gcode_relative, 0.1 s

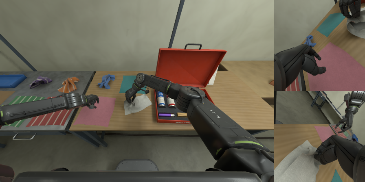R 525 46 77, 0 0 -100, -43 90 0, 0, tips 15 31 103, 17 45 104, 6 39 106, -11 39 102, -23 40 92. L 476 281 102, 0 0 -100, -99 16 0, 15, tips 13 -20 105, 12 -59 106, 5 -37 62, -8 -34 56, -18 -33 50. Base. Head 0 49. Camera 132 2 642, 66 0 -75, 0 -100 0

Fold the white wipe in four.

T1 G91 G1 X-0.1 Y-0.7 Z0.0
